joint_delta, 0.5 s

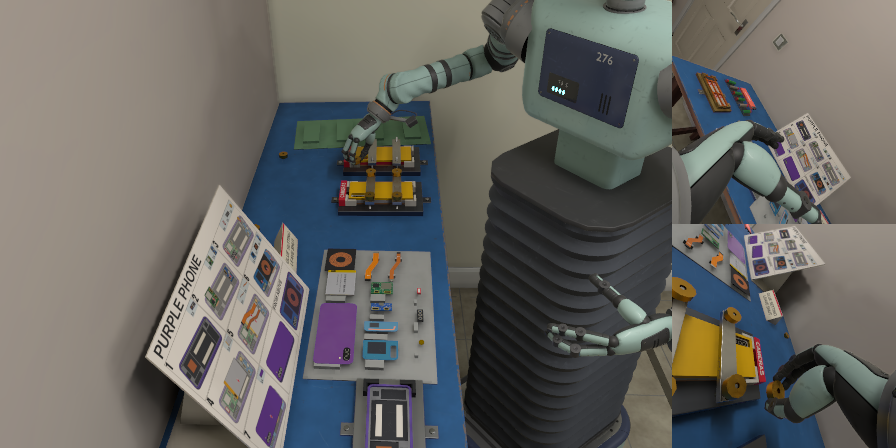R joints -43 37 24 118 67 -44 -13, 228 -500 903, 17 -16 -97, 98 10 16, 19, tips 12 22 104, 20 54 105, 5 54 105. L joints 9 90 -38 112 30 30 131, 417 291 1109, 17 -98 6, -94 -15 29, 81, tips 13 10 103, 18 -89 104, 3 -89 105. Torso joints 356. Base. Camera 984 622 1688, -42 -69 -59, -83 55 -5

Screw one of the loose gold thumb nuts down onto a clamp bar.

R376519521462688615266486t501506499i499496499m500497499 L501500500500500499500500 B500500500
